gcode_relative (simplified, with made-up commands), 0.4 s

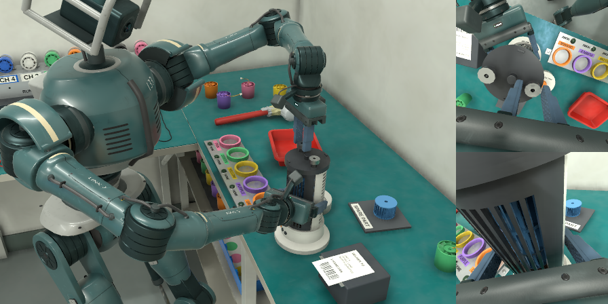R 440 235 124, 2 94 -35, 100 -2 0, 94. L 413 260 266, -1 0 -100, -83 56 1, 32. Base. Camera 851 -704 871, -48 71 -52, 83 55 -2

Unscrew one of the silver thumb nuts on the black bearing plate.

T1 G91 G1 X0.0 Y0.0 Z0.0 A0.0 B0.0 C0.0 S90.2
T2 G91 G1 X0.1 Y0.3 Z0.1 A-0.3 B-0.1 C-47.3 S31.9
